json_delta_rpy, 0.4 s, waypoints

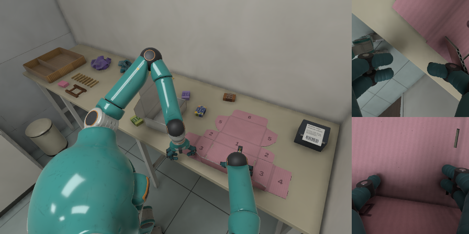R 578 41 21, 27 33 -90, 84 -55 5, 90, tips 0 -54 145, 12 53 147, -12 54 146. L 354 164 43, 6 6 -100, 99 -15 5, 44, tips 0 31 129, 12 -30 131, -12 -30 131. Base. Camera 275 -357 855, 10 70 -71, 97 -23 -10

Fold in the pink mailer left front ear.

{"right": {"position": {"x": -0.5, "y": -0.4, "z": -12.4}, "rotation": {"roll": -0.4, "pitch": 0.4, "yaw": 0.1}, "grip": 0.72, "thumb": {"thumb_x": 0.0, "thumb_y": 0.0, "thumb_z": 1.0}, "index": {"index_x": 0.0, "index_y": 0.4, "index_z": 0.0}, "middle": {"middle_x": 0.0, "middle_y": -0.4, "middle_z": 0.9}}, "left": {"position": {"x": 31.5, "y": 5.8, "z": 0.2}, "rotation": {"roll": -1.8, "pitch": 0.4, "yaw": 17.3}, "thumb": {"thumb_x": 0.0, "thumb_y": 0.2, "thumb_z": 0.0}, "index": {"index_x": 0.0, "index_y": 1.1, "index_z": 0.2}, "middle": {"middle_x": 0.0, "middle_y": 0.4, "middle_z": 0.1}}, "base": {"forward": -0.1, "left": 0.0, "turn_left": 0.0}}
